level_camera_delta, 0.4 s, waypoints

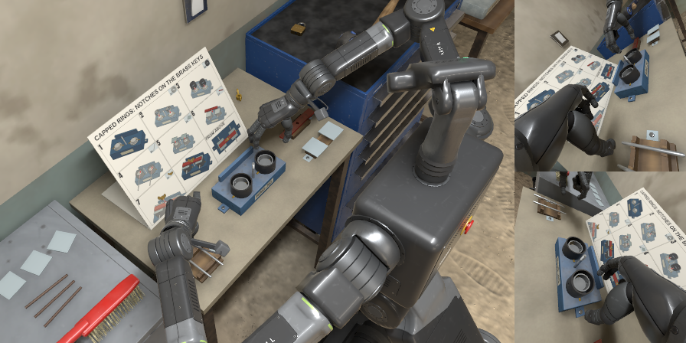R 42 1047 934, -8 100 -2, -96 -8 -25, 69, tips 15 5 125, 24 89 126, 6 88 125, -10 40 66, -22 39 60. L -151 1048 677, -4 94 35, -11 34 -93, 43, tips 15 -4 123, 16 -80 111, 6 -44 74, -10 -40 66, -21 -39 59. Base. Camera 1157, 0 78 62, 100 0 0

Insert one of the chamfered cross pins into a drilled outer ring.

R557491583495507526499t500500500i500499500m501500500r500499499l501500499 L524519476486526515475t502481484i502514496m500500500r500500500l500500500 B500500500
